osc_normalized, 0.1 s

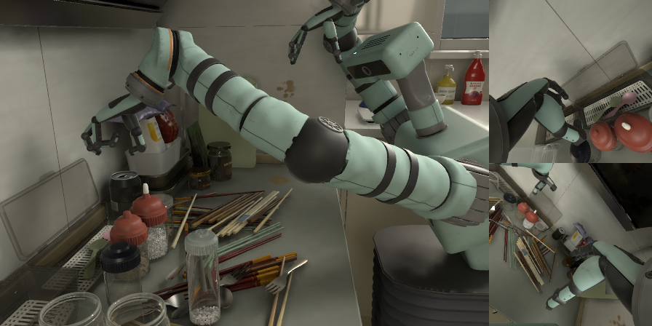R 405 -10 362, 0 0 -100, 100 0 0, 81, tips 13 -10 103, 18 89 104, 3 90 105. L 748 290 218, 5 2 -100, -95 -31 -6, 29, tips 13 -11 91, 13 -68 91, 6 -37 62. Camera 422 949 417, 14 -95 -29, -99 -14 -2

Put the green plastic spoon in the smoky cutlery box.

done
